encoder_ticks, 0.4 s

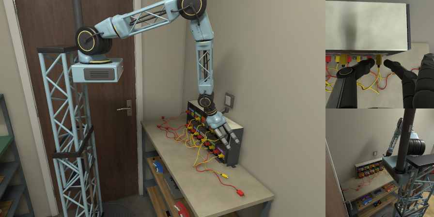R joints 23 67 17 107 6 -17 53, 751 -64 187, 45 9 -89, 19 -98 0, 24, tips 0 -26 176, 30 120 161, 0 21 177, -30 126 155. Torso joints 952. Base. Camera 286 -1076 737, 11 94 -34, 99 -11 2
2311,2808,2237,3271,2121,1852,2647,24,0,-26,176,30,120,161,0,21,177,-30,126,155,952,0,0,2048

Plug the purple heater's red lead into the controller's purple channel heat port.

2322,2793,2241,3291,2117,1848,2646,28,0,-27,176,30,123,158,0,25,178,-30,125,157,952,0,0,2048
